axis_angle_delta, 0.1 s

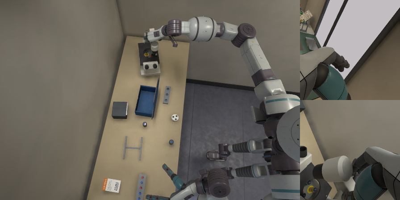R 721 -754 389, 8 -54 -83, 99 16 -1, 29, tips 23 32 153, 34 81 155, 10 81 154. L 690 179 578, 78 -42 -47, -47 -88 1, 119, tips 21 14 152, 30 -130 154, 6 -130 154. Base. Camera 709 177 1518, 2 -38 -92, -100 -2 -2

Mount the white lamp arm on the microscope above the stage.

right position: 1.9 -5.0 -1.0; rotation: -0.16 -0.38 -0.91 0.8; gripper: 1.5; thumb: 0.4 3.7 -1.4; index: -0.2 -2.1 -0.7; middle: -0.1 -1.6 -0.6
left position: 0.0 0.0 0.0
